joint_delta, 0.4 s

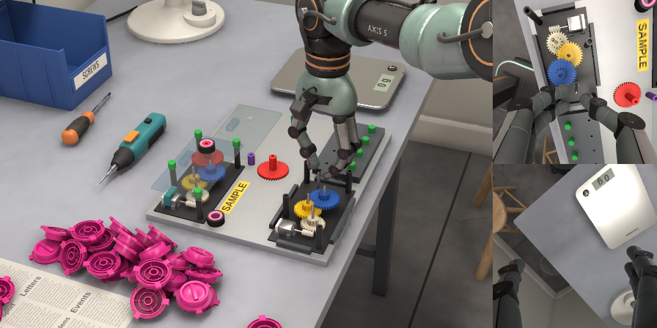R joints 57 -20 19 -11 -77 -70, 622 -18 216, 0 0 -100, 0 100 0, 126, tips 0 -75 146, 12 74 147, -12 74 147. L joints -19 19 99 14 -82 -157, 294 353 73, -5 7 -100, 94 34 -2, 12, tips 0 15 146, 12 -14 146, -12 -14 147. Torso joints 889. Base. Camera -415 923 735, 69 -43 -59, -55 -83 -4

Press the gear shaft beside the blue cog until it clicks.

R514501474505513503500 L387512574465659642501t500499500i500500500m500500500 B500500500
